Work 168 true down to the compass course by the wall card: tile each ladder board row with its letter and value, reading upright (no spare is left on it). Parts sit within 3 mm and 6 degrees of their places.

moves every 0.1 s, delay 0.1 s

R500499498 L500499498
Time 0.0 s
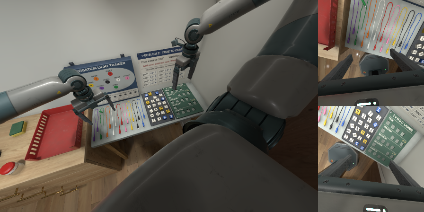C554 R532611368500600500574500567128e597494342 L417637326500600500574500567128e366560258

B503503500
B511512500
B522525500
B531535500
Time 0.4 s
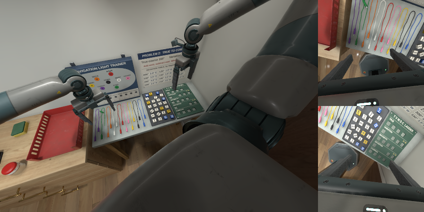C554 R531612368499600500574501567128e593494342 L415636326499600500574501567128e363560257

B536542501
B538544501
B537542501
B531535501
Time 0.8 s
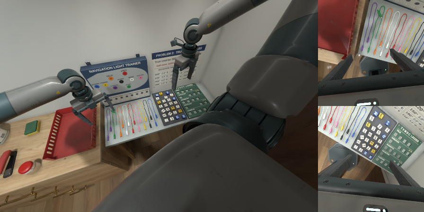C554 R533611368501600500574500567128e599494342 L417638326501600500574500567128e368560258

B522524500
B510512500
hold
hold
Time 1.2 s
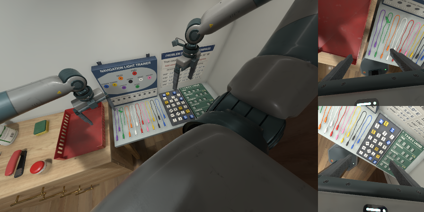C554 R534611367500600500574500567128e599494341 L418637326501600500574500567128e368560258

hold
hold
hold
hold
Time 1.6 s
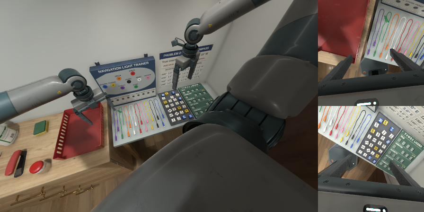C554 R532611368500600500574500567128e596494342 L416637326500600500574500567128e366560258

hold
hold
hold
hold
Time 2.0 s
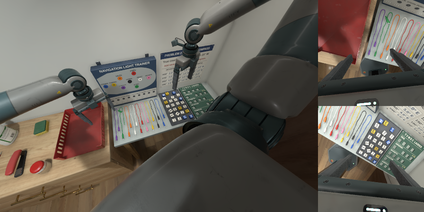C554 R533611368500600500574500567128e597494342 L417637326500600500574500567128e366560258

hold
hold
hold
hold
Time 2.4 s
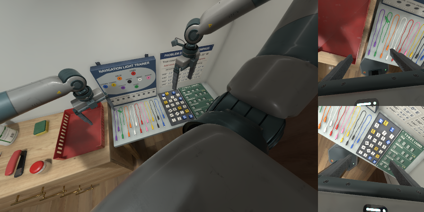C554 R532611368500600500574500567128e597494342 L417637326500600500574500567128e366560258

R499499497500502501500
R497500495499505503500
R494500492497509505500e504504500
R491501490496513507500e504505500
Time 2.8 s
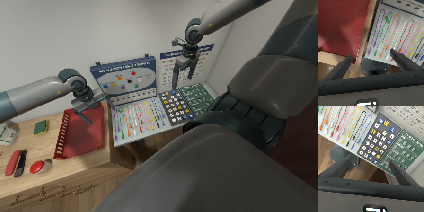C554 R531612367497600499577503564128e598495342 L417637326500600500574500567128e366560258

R487500489494518508500e505505500
R483500488493522510500e507507500
R480499487491526512500e509509499
R477498487489530513500e512510498
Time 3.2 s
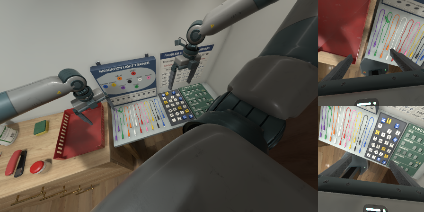C554 R527612364488599494587514547128e600496341 L417637326500600500574500567128e366560258

R474496488487534515500e513512497
R471494490485538516500
R469491493483542517500
R468489497480545517500
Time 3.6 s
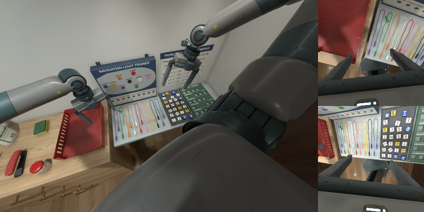C554 R517611360464593488593536499128e605500339 L417637326500600500574500567128e366560258

R467486503478548518500
R468484509475550519500
R470483516472553519500
R473482522469555520500
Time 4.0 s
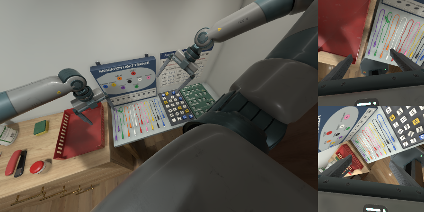C554 R506606363439579492566545440128e611505337 L416637326500600500574500567128e366560258

R478483529466557520500
R485485536463558521500
R492489541461559522500
R500494545459559522500
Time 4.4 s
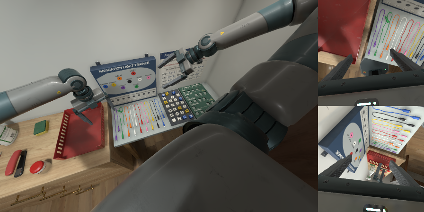C554 R500601375422562510501517401128e616512336 L416637326500600500574500567128e366560258

R508500547457560523500
R517508548455560523500
R525517545454560523500e511530501
R531526540454560522500e509528502
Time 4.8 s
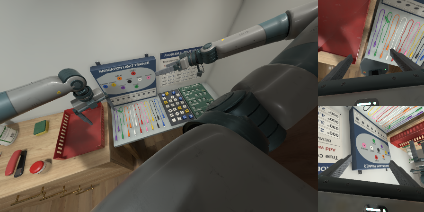C554 R504603391423553535441461429128e621522335 L416637326500600500574500567128e366560258

R537534534455559522500e505526504
R541542526456559521500e505527504
R545548518457559520500e502525506
R547551508458558518500e502525505
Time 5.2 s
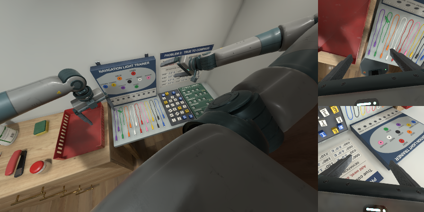C554 R517616401440560554433426507128e623530336 L416637326500600500574500567128e366560258

R548552499459556516500e502522504
R547551490462555515500e501521504
R545548484464553513500e500518504
R542544478467552512500e502517502
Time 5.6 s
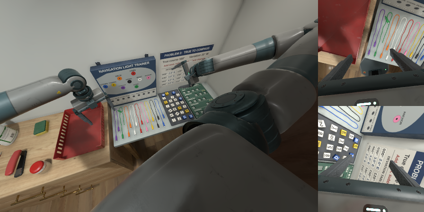C554 R533634400463576553474436573128e624537336 L416637326500600500574500567128e366560258

R539540475469550511500e501515502
R536536471471548509500e500514502
R533532468474546507500e500513502
R529529466476544505500e501511502
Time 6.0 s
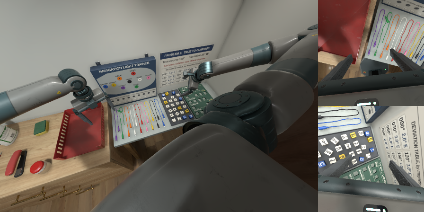C554 R546647392481589540529466590128e625541336 L416637326500600500574500567128e366560258

R526525465478541504500e499512502
R523522465479538502500e499509503
R519518466481535501500e499509503
R516514467483532500500e500508502
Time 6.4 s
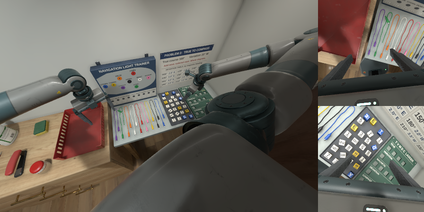C554 R554655381492597523568488572128e625544336 L416637326500600500574500567128e366560258

R513512469485528499500e500509502
R511509472486525499500
R509507475488521499500
R507505478490518498500
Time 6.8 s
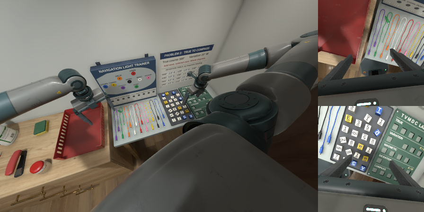C554 R558659371497600508587498549128e625546336 L416637326500600500574500567128e366560258

R505504481492514498500
R504502485494510498500
R503501490496507499500
hold
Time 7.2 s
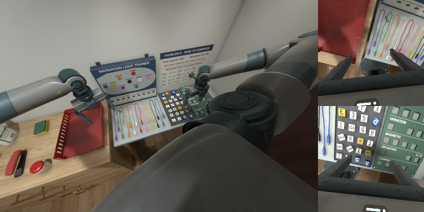C554 R559660366500600501593500537128e625546337 L416637326500600500574500567128e366560258

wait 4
R500498498
R500497497
hold
R500498497
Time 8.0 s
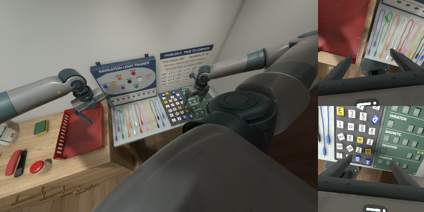C554 R560660366500600500594500535128e625546337 L416637326500600500574500567128e366560258

hold
hold
R497501504500500500460
R493504512500500500460
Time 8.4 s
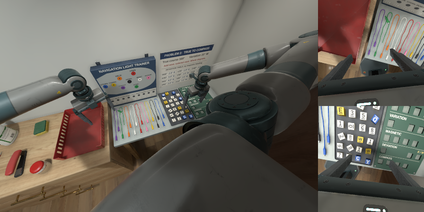C554 R559660366500600500594500535126e625546337 L416637326500600500574500567128e366560258

R485509526500500500460
R478513539500500500460 L500499499
R473516548501500500460
R471518552501500500476
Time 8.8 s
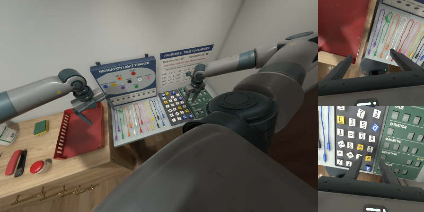C554 R553664377500600499594500535046e618552345 L416637326500600500574500567128e366560258

R470519554
R470519554
R470518554e459526532
R470518554e456523531
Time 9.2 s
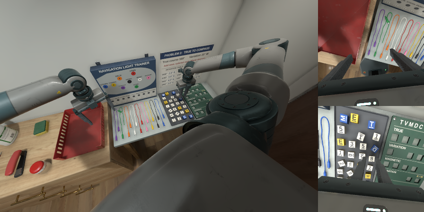C554 R543671395500600499594500535032e606561356 L416637326500600500574500567128e366560258

R471517553
R472517551
R478513540
R484509528
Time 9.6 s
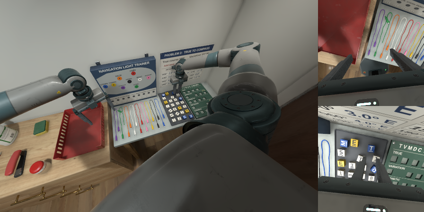C554 R534677412500600499594500535032e592568364 L417637326500600500574500567128e366560257

R493504514
hold
R500499500
hold
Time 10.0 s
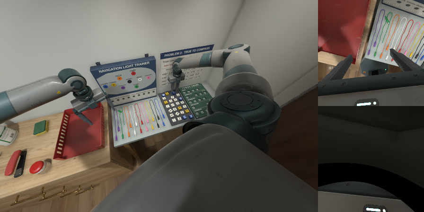C554 R532679416500600500594500535032e588570366 L417637326500600500574500567128e366560257

hold
R499506499
R499514499
R500518498
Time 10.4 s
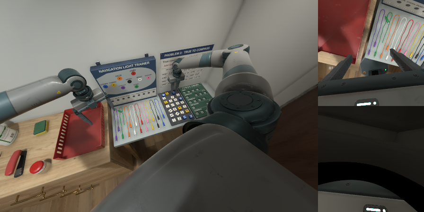C554 R532681416500600500594500535032e588571366 L417637326500600500574500567128e366560257

R500517498
R501510499
R500505499
hold
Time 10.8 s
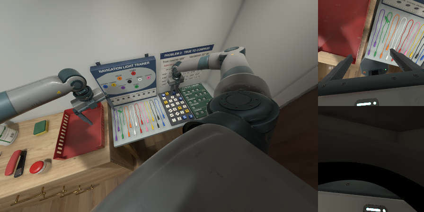C554 R532686416500600500594500535032e586573366 L417637326500600500574500567128e366560257

hold
hold
R500499499500500500467
hold
hold
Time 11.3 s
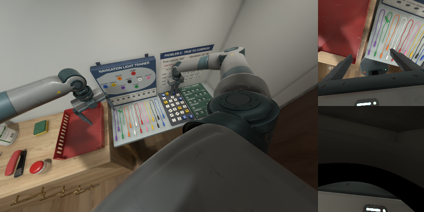C554 R532686417500600500594500535025e586574367 L417637326500600500574500567128e366560258

hold
R500493498
R500484498
R503476499
R509474499500501500500
R522478500
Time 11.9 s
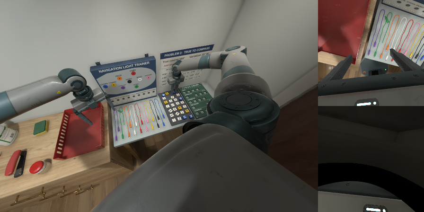C554 R533681416500600500594500535025e589571365 L417637326500600500574500567128e366560257

R536484501500502500500
R549491502500503500500
R555496502500503500500
R550501502500503500500
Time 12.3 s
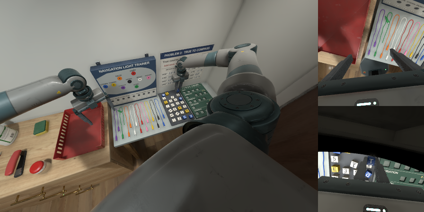C554 R545676417500600500594500533025e597567361 L417637326500600500574500567128e366560257

R538505501
R524507501
R511509500
R504508499
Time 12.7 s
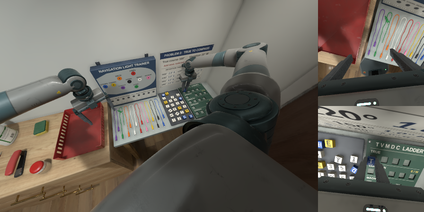C554 R557678418500600500595500531025e600566359 L416637326500600500574500567128e366560257

hold
R500501498501501500500
R500499498
hold
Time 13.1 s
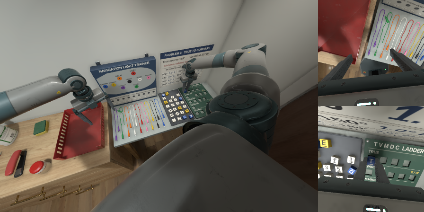C554 R557680418500600500595500530025e600567359 L416637326500600500574500567128e366560257

hold
R501501499
R501503500500499500500
R501506499
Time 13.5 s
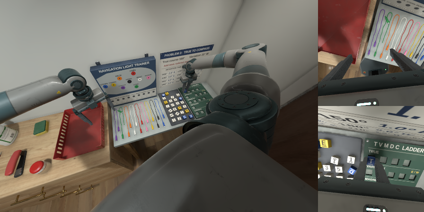C554 R558681418500600501595500530025e600567359 L416637326500600500574500567128e366560257

R500507499
R500508498
R499507499
R500505498
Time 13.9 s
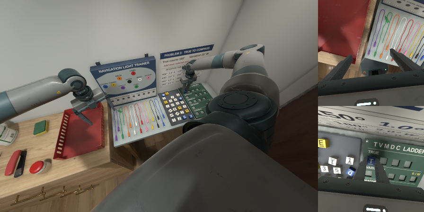C554 R558684418500600500595500531025e599568360 L416637326500600500574500567128e366560257

hold
hold
hold
R500499499500500500510
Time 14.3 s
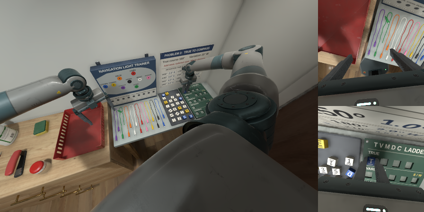C554 R558685418500600501595500531025e599569360 L417637326500600500574500567128e366560257

R500499499500500500508
R500499499
hold
R500494498
R500487498
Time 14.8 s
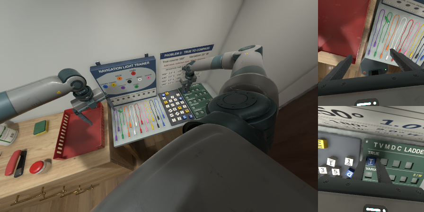C554 R558685418500600500595500531033e599569360 L417637326500600500574500567128e366560257

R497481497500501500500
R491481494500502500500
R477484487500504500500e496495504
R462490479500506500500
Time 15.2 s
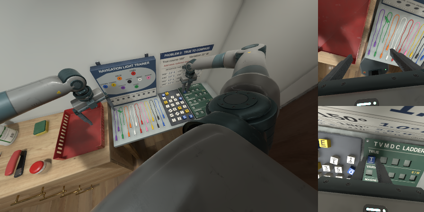C554 R556680417500600500595500530033e600566359 L416637326500600500574500567128e366560257

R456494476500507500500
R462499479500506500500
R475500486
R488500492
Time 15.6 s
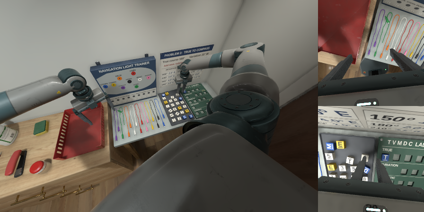C554 R543678411500600501597500523033e598567361 L417637326500600500574500567128e366560257

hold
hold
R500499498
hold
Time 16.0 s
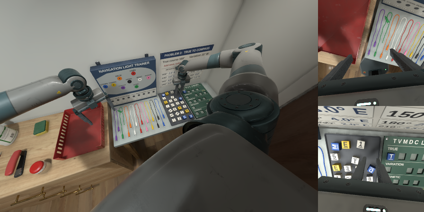C554 R541679410500600500598500522033e597567361 L417637326500600500574500567128e366560258

R499499499500501500500
R495497502
R488496507502502500500
R475496515504503501500
R466498522505504501500
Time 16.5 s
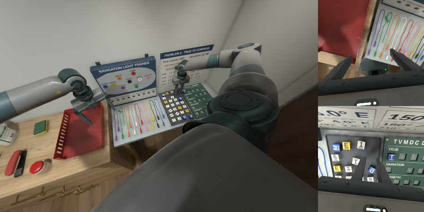C554 R539678411500600501598500521033e595568363 L417637326500600500574500567128e366560258

R466499522505504501500
R474500517504503500500
R486500508
R495499503502501500500
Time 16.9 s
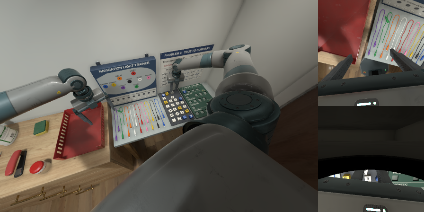C554 R529679418499600506599500516033e588571366 L417637326500600500574500567128e367560257

hold
hold
hold
hold
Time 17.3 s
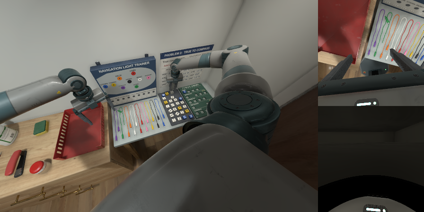C554 R528679419499600507599500516033e588571366 L417637326500600500574500567128e366560258

R499507499
R499514499
R500519498
R501517498
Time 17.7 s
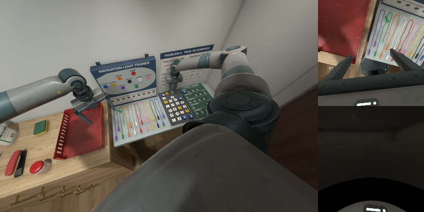C554 R528683419499600507599500516033e586573366 L417637326500600500574500567128e366560257

R501511498
R499505499
hold
hold
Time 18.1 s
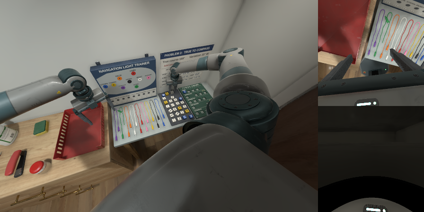C554 R528686419499600507599500516033e585575367 L417637326500600500574500567128e366560257

hold
R501498498500500500467
hold
hold
R500499499
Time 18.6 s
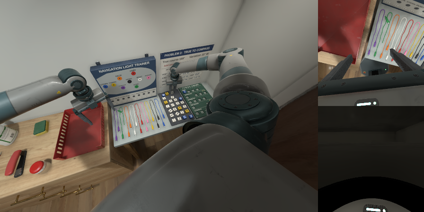C554 R528686419499600507599500516025e585575366 L417637326500600500574500567128e366560257

R500494499e497496502
R500484499
R503476499
R510474499500499500500
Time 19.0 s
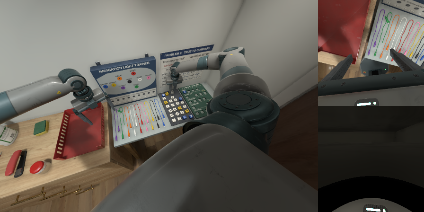C554 R529683419499600507599500516025e586572366 L417637326500600500574500567128e366560257

R524478500500498500500
R541484502500496500500
R555490503500494501500
R564495503500493501500
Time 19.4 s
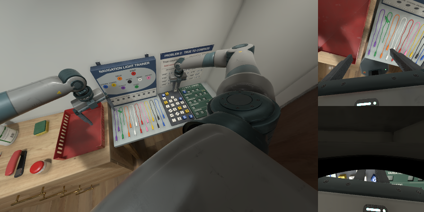C554 R540677420499600507598500520025e595568363 L417637326500600500574500567128e367560257

R567498503500492500500
R566500503500492500500
R558502503500494499500
R544504502500496499500
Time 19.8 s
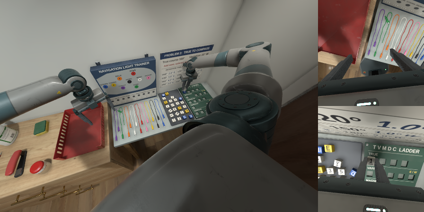C554 R561677421497600506596501528025e604564357 L416637326500600500574500567128e366560257

R527507501500497499500
R513509500
R505508499
R501505498
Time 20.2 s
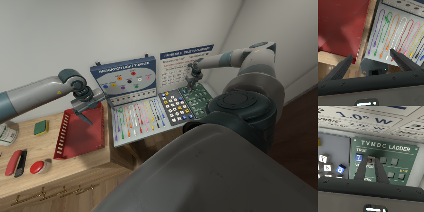C554 R568680422498600506595500531025e605564356 L416637326500600500574500567128e366560257

hold
hold
hold
R500501499
R500503500
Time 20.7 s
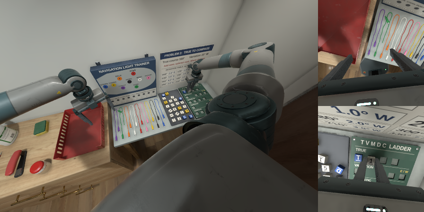C554 R568681422498600506595500531025e605564356 L416637326500600500574500567128e366560257

R500506500
R500507499
R500508499
R501507499
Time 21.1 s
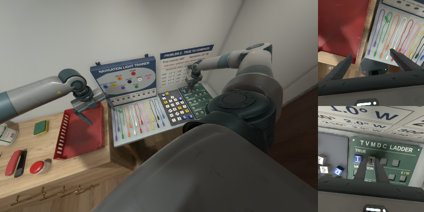C554 R568684422498600506595500531025e604566357 L416637326500600500574500567128e366560257

R500505498
hold
hold
R499499499500500501510
